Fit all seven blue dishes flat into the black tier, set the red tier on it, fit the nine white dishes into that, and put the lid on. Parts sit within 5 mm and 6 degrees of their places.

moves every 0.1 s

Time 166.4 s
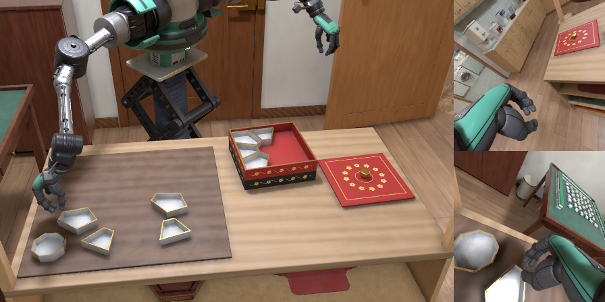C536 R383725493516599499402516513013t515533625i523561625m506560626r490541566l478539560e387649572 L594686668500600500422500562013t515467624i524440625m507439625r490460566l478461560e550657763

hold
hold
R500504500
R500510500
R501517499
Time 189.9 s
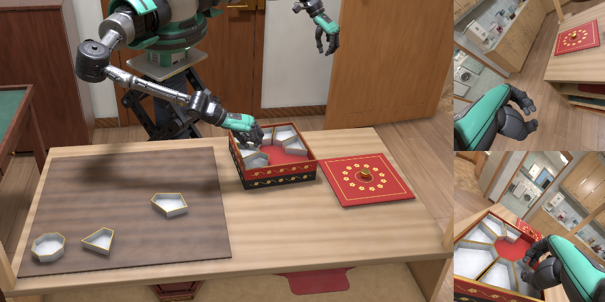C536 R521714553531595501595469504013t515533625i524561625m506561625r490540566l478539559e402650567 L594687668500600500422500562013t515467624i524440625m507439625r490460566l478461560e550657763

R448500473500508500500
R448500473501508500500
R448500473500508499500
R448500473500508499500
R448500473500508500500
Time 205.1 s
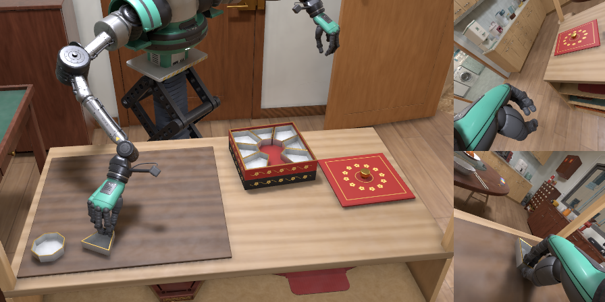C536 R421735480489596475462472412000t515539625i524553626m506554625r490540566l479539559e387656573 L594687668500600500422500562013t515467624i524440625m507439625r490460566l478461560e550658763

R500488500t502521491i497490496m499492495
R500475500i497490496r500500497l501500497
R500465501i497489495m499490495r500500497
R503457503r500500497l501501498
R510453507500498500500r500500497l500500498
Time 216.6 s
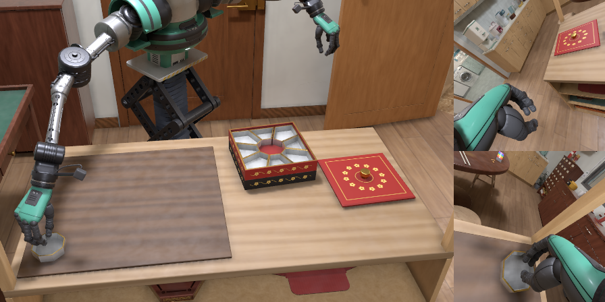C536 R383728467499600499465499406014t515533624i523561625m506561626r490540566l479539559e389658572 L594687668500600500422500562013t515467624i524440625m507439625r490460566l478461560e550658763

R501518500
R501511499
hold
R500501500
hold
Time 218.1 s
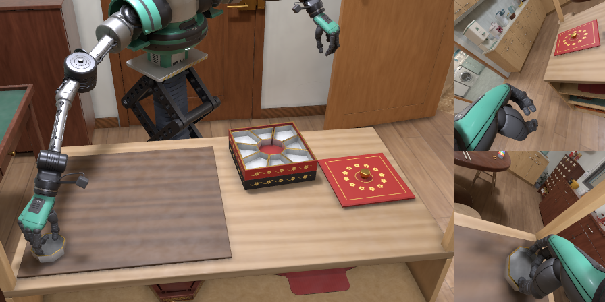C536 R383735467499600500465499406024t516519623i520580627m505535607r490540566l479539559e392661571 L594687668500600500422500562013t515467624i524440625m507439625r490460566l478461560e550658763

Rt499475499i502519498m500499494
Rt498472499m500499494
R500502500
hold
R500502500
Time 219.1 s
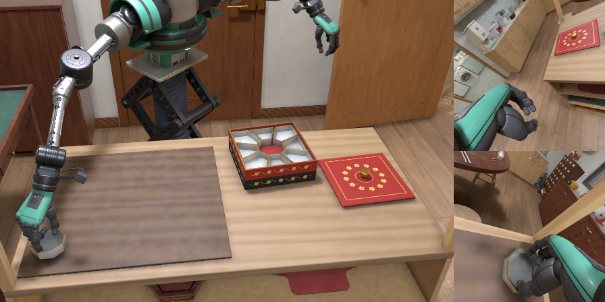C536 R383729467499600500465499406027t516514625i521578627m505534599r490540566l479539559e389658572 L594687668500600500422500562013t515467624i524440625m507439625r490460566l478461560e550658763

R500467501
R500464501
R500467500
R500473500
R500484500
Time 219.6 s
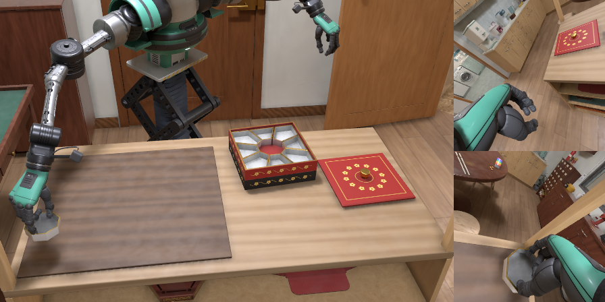C536 R383713467499600499465499406027t516514625i521578627m505534599r490540566l479539559e383651574 L594687668500600500422500562013t515467624i524440625m507439625r490460566l478461560e550658763

hold
hold
hold
hold
R508499505
R516499511500499500500
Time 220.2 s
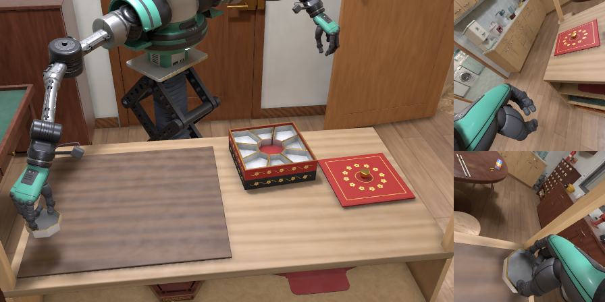C536 R385712468499600499465499406027t516514625i521578627m505534599r490540566l479539559e382650575 L594687668500600500422500562013t515467624i524440625m507439625r490460566l478461560e550658763

R526499517
R534500522
R543500527
R548500531501499500500
R550499532
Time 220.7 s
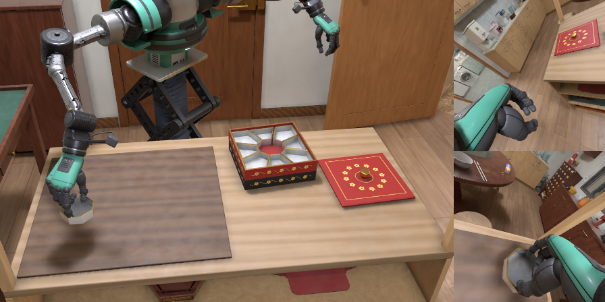C536 R405712481498600499466498406027t516514625i521578627m505534599r490540566l479539559e376645579 L594687668500600500422500562013t515467624i524440625m507439625r490460566l478461560e550658763

R550499532
R550499531500499499500
R550500531
R550500531501499500500
R550500532501499500500
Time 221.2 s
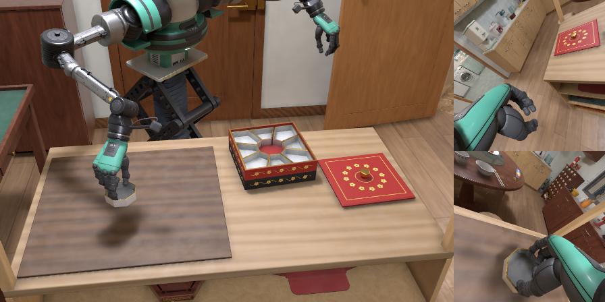C536 R431712497499600499467498406027t516514625i521578627m505534599r490540566l479539559e376645579 L594687668500600500422500562013t515467624i524440625m507439625r490460566l478461560e550658763

R551499531
R550500531
R550499531501499500500
R549500531
R550499531500499500500e526514487
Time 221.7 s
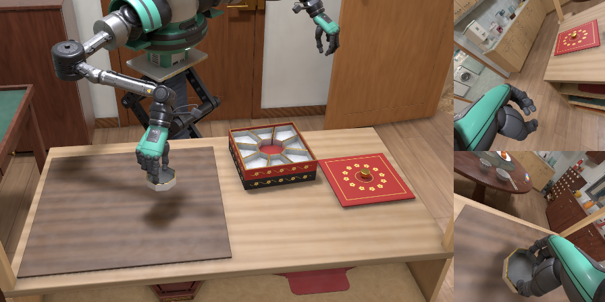C536 R456712514499600499468499405027t516514625i521578627m505534599r490540566l479539559e385652573 L594687668500600500422500562013t515467624i524440625m507439625r490460566l478461560e550658763

R550500532500499500500
R550499531500499500500
R549501532501499500500
R549500531
R550499531500499500500
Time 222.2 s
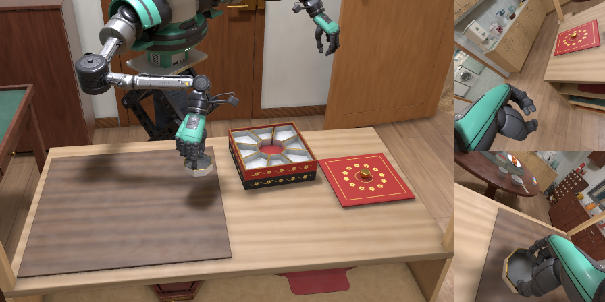C536 R482712530499600499470498405027t516514625i521578627m505534599r490540566l479539559e403661568 L594687668500600500422500562013t515467624i524440625m507439625r490460566l478461560e550658763

R550499531
R550500531500499500500
R549500531e547509501
R549499531500499499500e548506504
R549499531e549506508
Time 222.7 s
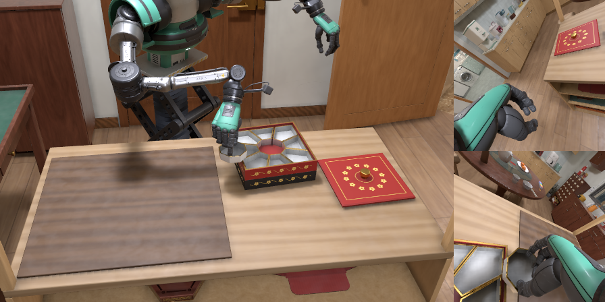C536 R508712546499600498471498404027t516514625i521578627m505534599r490540566l479539559e427667567 L594687668500600500422500562013t515467624i524440625m507439625r490460566l478461560e550658763

R550500532500499500500e550506512
R550500532500499500500e551504515
R549499531e549502518
R543500527500499500500e543500519
R536500523
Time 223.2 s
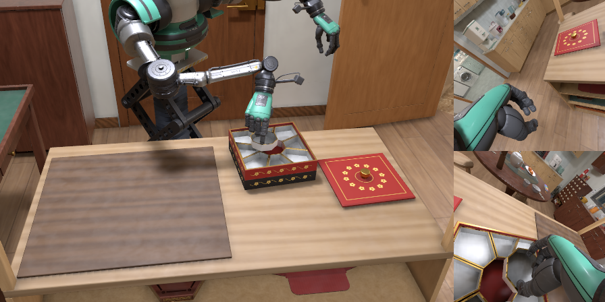C536 R532712562498600498472498404027t516514625i521578627m505534599r490540566l479539559e453669576 L594687668500600500422500562013t515467624i524440625m507439625r490460566l478461560e550658763

R524503515500499499500
R514506509
R506506504
hold
hold
hold
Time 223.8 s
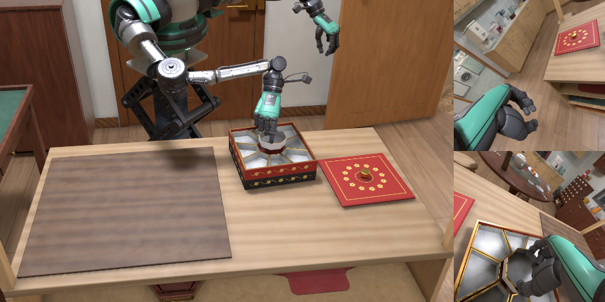C536 R538714565499600498473498404027t516514625i521578627m505534599r490540566l479539559e460669580 L594687668500600500422500562013t515467624i524440625m507439625r490460566l478461560e550658763

R498503500501499499500
R497507499501498499500
R497511499
R498513499
R499514500
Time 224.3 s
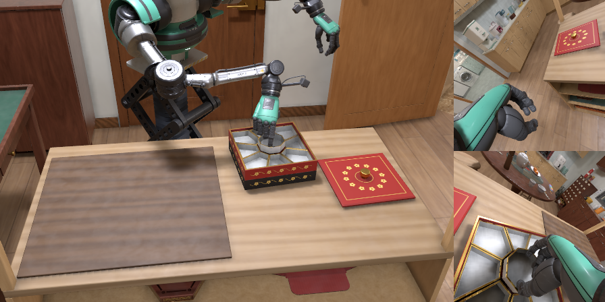C536 R537718565500600499475499403027t516514625i521578627m505534599r490540566l479539559e458671580 L594687668500600500422500562013t515467624i524440625m507439625r490460566l478461560e550658763

R500513500
R500511500
R500509500
R500505500
hold
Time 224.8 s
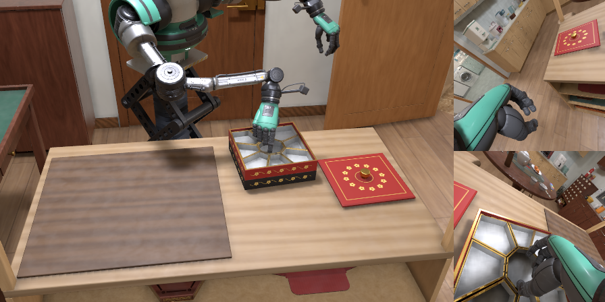C536 R537724565500600499475499403027t516514625i521578627m505534599r490540566l479539559e458674581 L594687668500600500422500562013t515467624i524440625m507439625r490460566l478461560e550658763

hold
Rt499490499i503492498m500511513
R500498500t499498500i503485499m501527526
R500497500t499503500i502485499
R500497501t499508500i500493500
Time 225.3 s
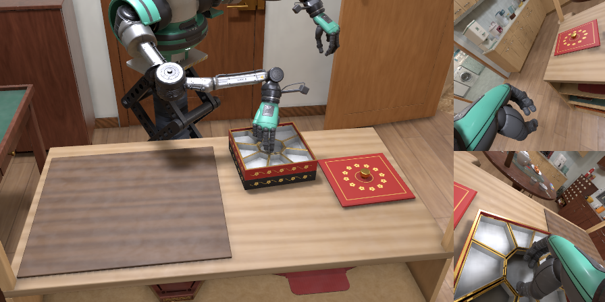C536 R537723565500600499475499403033t515513625i524563626m506559624r490540566l479539559e458673581 L594687668500600500422500562013t515467624i524440625m507439625r490460566l478461560e550658763

R500495501t500510500i500496499
R499491500t500513499
R499483500t500515500
R499477500t501509498i499495499m500496498e501488496
R500475500t502523492i498487496m499488495r500500497l500500498
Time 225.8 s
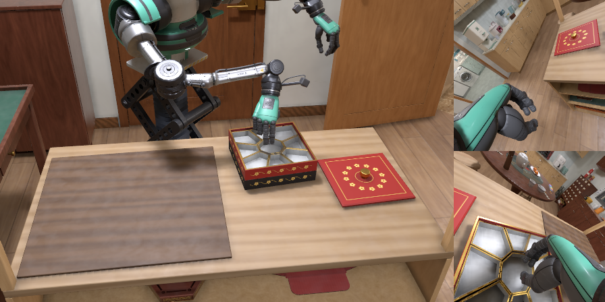C536 R537716565500600499475499403012t515532623i523558625m506558624r490540566l479539559e458671580 L594687668500600500422500562013t515467624i524440625m507439625r490460566l478461560e550658763

R500478500t500503500i500501500m500501500r500499500l500499500
R500487500t500507499i500499500m500499500r500500499l500500499
Rt499491504i501507502m501507503r500500501l500500501
Rt499495502
Rm500504501r500500501
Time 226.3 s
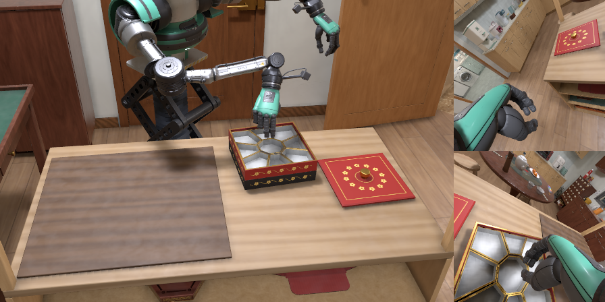C536 R537711565500600499475499403011t515534624i524560625m507560625r490540565l479539559e458668579 L594687668500600500422500562013t515467624i524440625m507439625r490460566l478461560e550658763

B500501500
Rt500499500 B504506504
B509515510
B516527518
B522538525
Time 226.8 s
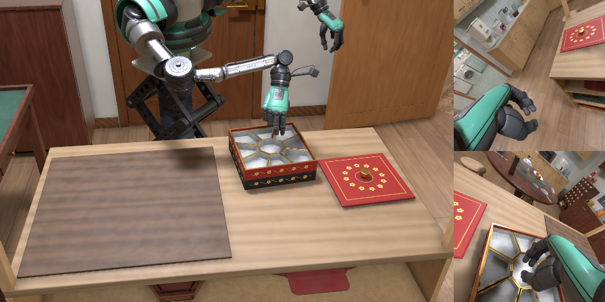C536 R545711569501600500477500403013t515533624i524561625m506561625r490540566l479539559e467668582 L599686673501600500420501560013t515467624i524440625m507439625r490460566l478461560e554658768

B527546531
B530552535
B532557537
B533558538
B532557538
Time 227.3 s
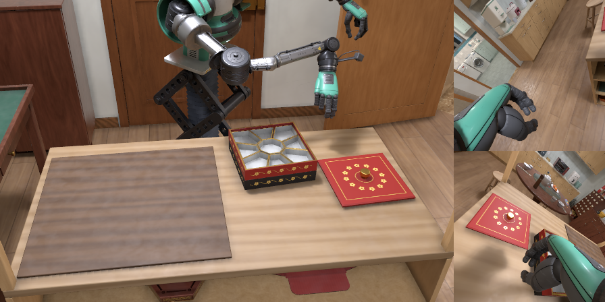C536 R593711598500600499491499400013t515533624i524561625m506561625r490540566l479539559e509668597 L633687709500600500413500549013t515467624i524440625m507439625r490460566l478461560e572658793

B530553536
B527548532
B523539526
B518529520
B511518512
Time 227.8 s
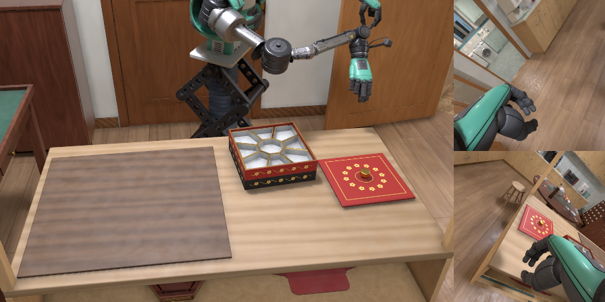C536 R624711623500600499501499400013t515533624i524561625m506561625r490540566l479539559e542668615 L653687737500600500408500540013t515467624i524440625m507439625r490460566l478461560e584658816

hold
hold
hold
hold
hold
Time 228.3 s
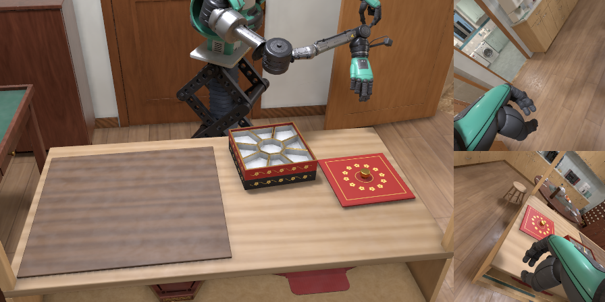C536 R623711623501600499501499400013t515533624i524561625m506561625r490540566l479539559e544668616 L652686737501600500408500540013t515467624i524440625m507439625r490460566l478461560e585658818

hold
hold
hold
R498499498t500499500i500501500m500501500
R498500492500499500500t500493500i500507500m500507500
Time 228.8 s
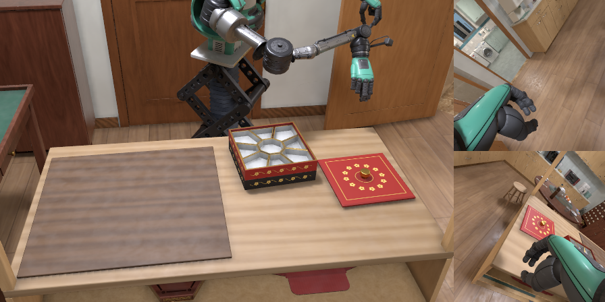C536 R624711623500600499501499400015t515532624i524561625m506562625r490540566l479539559e544668616 L652686738500600500408500540013t515467624i524440625m507439625r490460566l478461560e585658818

R497500484500497500500t500488500i500512500m500512500
R495501472500496500500t500487500i500513500m500513500
R493501462500494500500
R492501453500493500500
R491501448500492500500
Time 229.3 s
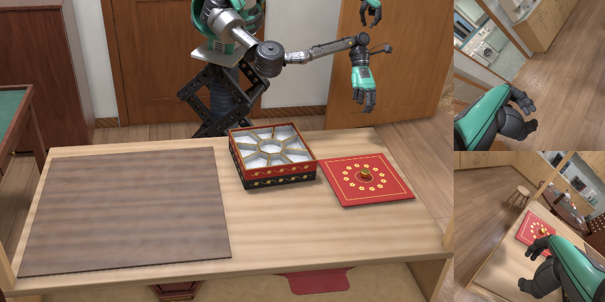C536 R621712608500600499509499400043t515518624i524576625m506576625r490540566l479539559e537668608 L652687738500600500408500540013t515467624i524440625m507439625r490460566l478461560e585658818

R490501446500492500500e474493479
R490501446500492500500e475492481
R490500446500492500500e477493484
R490501446500492500500e479495487
R491501446500492499500e482494489
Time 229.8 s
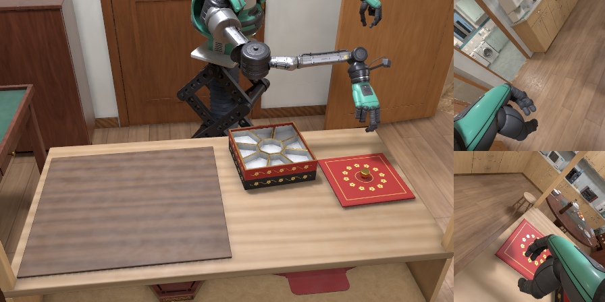C536 R616713577499600500525500403043t515518624i524576625m506576625r490540566l479539559e525664600 L652687738500600500408500540013t515467624i524440625m506439625r490460566l478461560e585658818

R491501446500492499500
R490501446499492500500
R490501447499492500500
R491503447500492500500
R492508450500493500500
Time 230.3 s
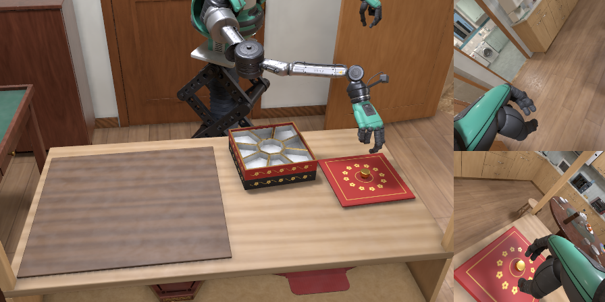C536 R612714549499600501539501408043t515518624i524576625m506576625r490540566l479539559e520662597 L652687738500600500408500540013t515467624i524440625m507439625r490460566l478461560e585658818

R495519467499495500500
R497529484
R500528496
R500519500
R500509501
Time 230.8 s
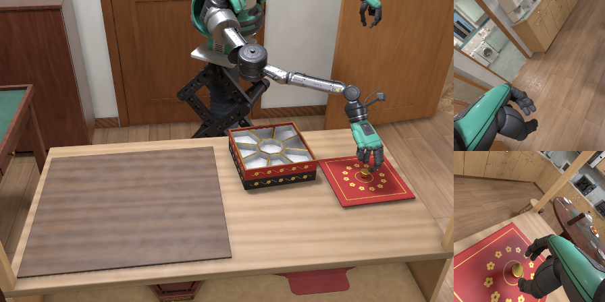C536 R610725542498600500542500409043t515518624i524576625m506576625r490540566l479539559e522666599 L652687738500600500408500540013t515467624i524440625m507439625r490460566l478461560e585658818

R500503501
hold
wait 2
R501506501
R501512502501499500500
R501520502
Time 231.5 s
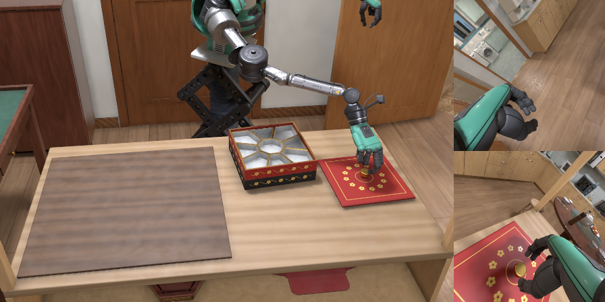C536 R611728543498600500542501409043t515518624i524576625m506576625r490540566l479539559e523667600 L652687738500600500408500540013t515467624i524440625m507439625r490460566l478461560e585658818

R501523501
R501520501
R500513500
R500506500
hold
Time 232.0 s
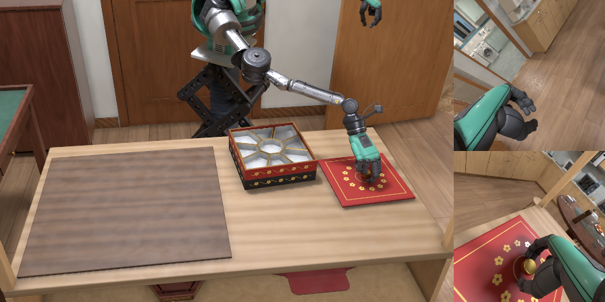C536 R611736543499600500543501410043t515518624i524576625m506576625r490540566l479539559e525670602 L652687738500600500408500540013t515467624i524440625m507439625r490460566l478461560e585658818

hold
Rt501499500
Rt501503500i500498500m500498500
Rt500509500i500492500m500492500
Rt500512500i500489500m500489500
Rt500511500i500489500m500489500
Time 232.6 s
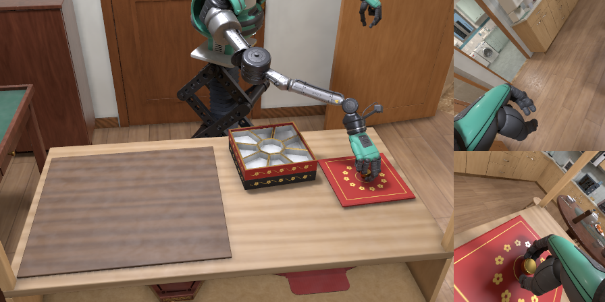C536 R611736543499600500543501410027t515525624i524567625m506568625r490540566l479539559e525670602 L652687738500600500408500540013t515467624i524440625m507439625r490460566l478461560e585658818

Rt502516496i499494499m500494498r500500499l500500499
Rt503530488i498488496m499487494r500500497l500500497
Rt505542479i497482492m499481490l501500497
R499496499t505539481i498481493r500500497
R499491499t505541480i497478492m499478490r500500497l501501498e497493496
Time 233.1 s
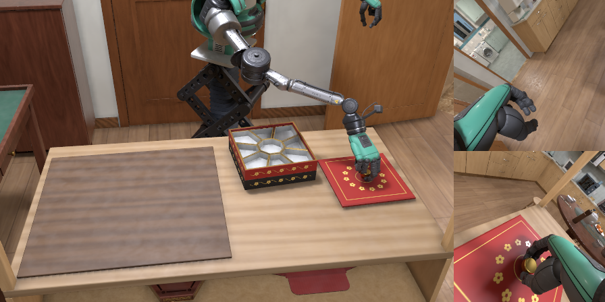C536 R611736543498600501543501410021t515530624i524566625m506566625r490540562l479539556e525670602 L652687738500600500408500540013t515467624i524440625m507439625r490460566l478461560e585658818

R500482499l500500498
R501474500r500500497l500500498
R500465501t505539480m501480491l500500498
R499461502t504538481i499479492m501481491r500501497l500501498
R493457502t504537483i499480493l500501498
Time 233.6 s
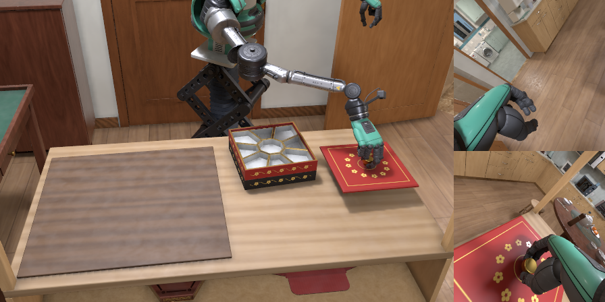C536 R611721543499600500543501410021t515530624i524565625m505565625r490540558l479540553e522665598 L652687738500600500408500540013t515467624i524440625m507439625r490460566l478461560e585658818

R487458504t504536483i498481493m501482492
R473469508t503535484i497482494r499501499l500501499
R461483512500499500500t503533485i497483494m501484493l500501499
R453494514t503532487i497485495r500501499
R452497514t503530487m499485493r500501499e446488491
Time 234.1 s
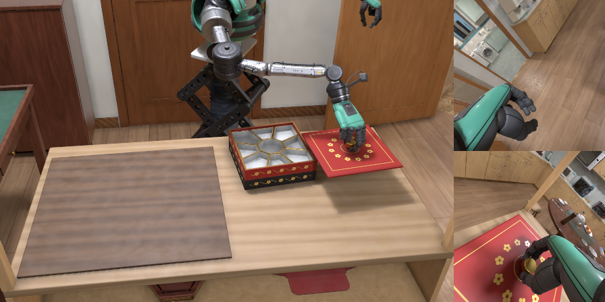C536 R594711548499600500543500410021t515529624i525565625m507566625r490542556l478542551e503661592 L652687737500600500408500540013t515467624i524440625m507439625r490460566l478461560e585658818

R452499515t503529489i496486496m499485494r500502499
R452499515501499501500t503528489m499486494
R453500515
R453499514
R452500515501499500500
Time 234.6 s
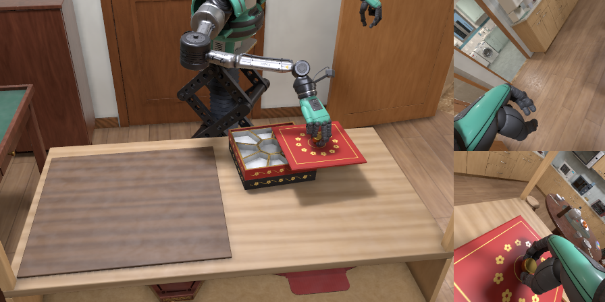C536 R570711555499600500544501410021t515529624i524565625m505566625r490543556l478542551e477652591 L652687738500600500408500540013t515467624i524440625m507439625r490460566l478461560e585658818

R452499515t503530488i498484495m500485494
R452499515
R454499514
R457500513
R462499511
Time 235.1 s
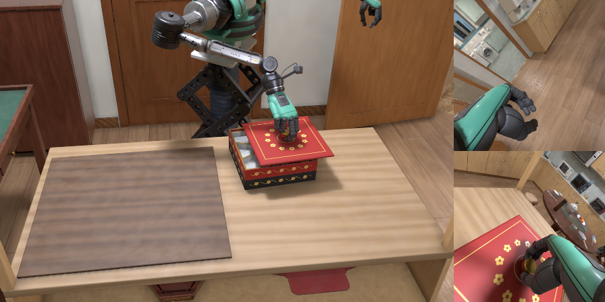C536 R547711562499600500545501411021t514529624i524565625m506565625r490543556l478542551e456639599 L652687738500600500408500540013t515467624i524440625m507439625r490460566l478461560e585658818

R468500509t504529489i497486495m500486494e475486518
R475500508500499500500e482491515
R484502506e489493510
R490504503
R496503501501500501500
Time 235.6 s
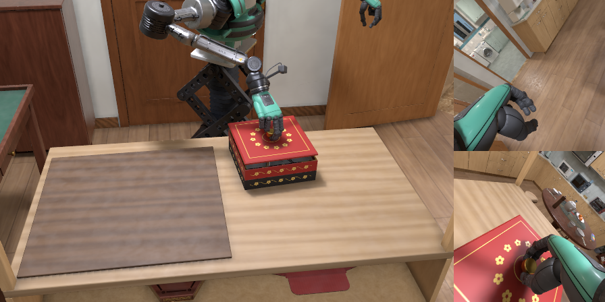C536 R537712565499600500546501411021t514529624i524565625m506565625r490543556l478542551e448633606 L652687738500600500408500540013t515467624i524440625m507439625r490460566l478461560e585658818

hold
Rt504530488i497485495m500485494
hold
R500499501
R501501501499500499500
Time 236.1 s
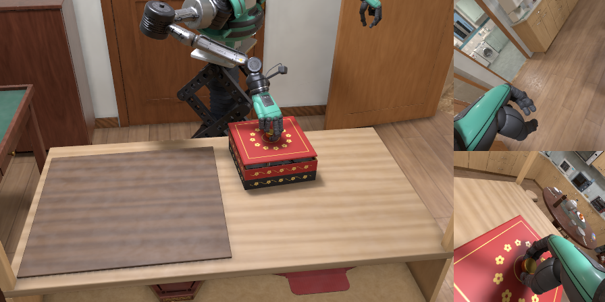C536 R537713565499600501546502411021t515529624i524565625m506565625r490543556l478542551e448633606 L652687738500600500408500540013t515467624i524440625m507439625r490460566l478461560e585658818

R503504502
R503505502
R501504501
R500504500
R500504500
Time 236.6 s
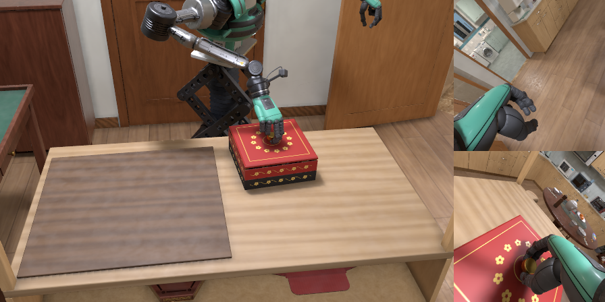C536 R538716565499600500546501411021t515529624i524565625m506565625r490543556l478542551e449634605 L652687738500600500408500540013t515467624i524440625m507439625r490460566l478461560e585658818

R500504501
R499503500
hold
R500500500
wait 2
R500501500t501516495i499492498m500492497
Rt500499500i500499500m500499500
